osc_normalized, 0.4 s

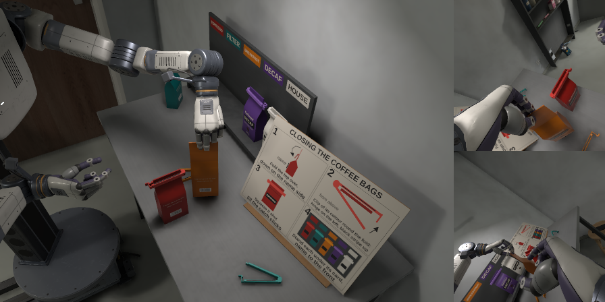R 388 -142 210, 70 70 9, 71 -71 0, 22, tips 15 21 124, 15 73 125, 7 44 74, -10 40 66, -21 39 59. L 658 -63 232, 0 0 -100, -11 99 0, 0, tips 15 -40 124, 23 -51 125, 6 -52 125, -10 -40 59, -21 -40 54. Base. Camera 745 -743 891, -2 71 -71, 100 4 1

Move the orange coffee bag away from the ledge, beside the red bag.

[0.000, 0.000, 0.000, 0.000, 0.000, 0.000, 0.55, 0.000, 0.000, 0.000, 0.000, 0.000, 0.000, 0.000, 0.000, 0.000, 0.000, 0.000, 0.000, 0.000, 0.000, 0.000, -0.335, 0.122, 0.117, 0.004, -0.003, 0.366, 1.00, 0.000, 0.000, 0.000, 0.000, 0.000, 0.000, 0.000, 0.000, 0.000, -0.006, -0.010, -0.018, -0.004, -0.012, -0.023, 0.000, 0.000, 0.000]
